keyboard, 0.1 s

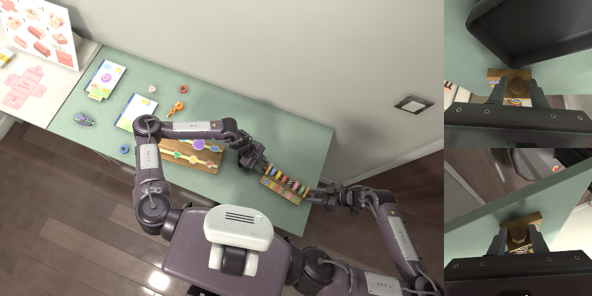R 388 1107 158, -66 74 16, -51 -28 -81, 39. L 187 1106 285, 56 77 -31, 53 -5 84, 39. Base. Camera 1151, 1 95 32, 100 -1 0

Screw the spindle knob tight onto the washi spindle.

R> a2 f1 i7 l6 L> w1 k6 j5
